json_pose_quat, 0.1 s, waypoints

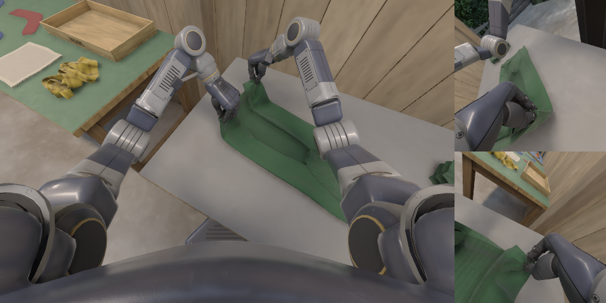R 664 -109 105, 0 0 -100, 70 72 0, 0, tips 15 39 125, 21 52 126, 6 51 126, -13 47 122, -27 49 109. L 472 9 104, -1 0 -100, 53 85 0, 0, tips 15 -39 125, 21 -50 126, 3 -48 124, -13 -47 122, -28 -49 109. Base. Head 0 62. Camera 99 0 569, 47 0 -88, 0 -100 0
{"right": {"position": [0.664, -0.109, 0.105], "rotation": [0.002, 0.376, 0.927, 0.002], "gripper": 0.000, "thumb": [0.015, 0.039, 0.125], "index": [0.021, 0.052, 0.126], "middle": [0.006, 0.051, 0.126], "ring": [-0.013, 0.047, 0.122], "little": [-0.027, 0.049, 0.109]}, "left": {"position": [0.472, 0.009, 0.104], "rotation": [0.003, -0.278, -0.960, 0.000], "gripper": 0.000, "thumb": [0.015, -0.039, 0.125], "index": [0.021, -0.050, 0.126], "middle": [0.003, -0.048, 0.124], "ring": [-0.013, -0.047, 0.122], "little": [-0.028, -0.049, 0.109]}, "base": [0.000, 0.000, 0.000], "head": [0.001, 1.082]}

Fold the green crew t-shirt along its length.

{"right": {"position": [0.654, -0.119, 0.125], "rotation": [0.003, 0.379, 0.925, 0.003], "gripper": 0.001, "thumb": [0.020, 0.078, 0.104], "index": [0.019, 0.029, 0.115], "middle": [0.005, 0.040, 0.119]}, "left": {"position": [0.462, -0.001, 0.124], "thumb": [0.020, -0.079, 0.103], "index": [0.018, -0.027, 0.115], "middle": [0.005, -0.040, 0.120], "little": [-0.028, -0.050, 0.110]}, "base": [0.000, 0.000, 0.001], "head": [0.001, 1.067]}
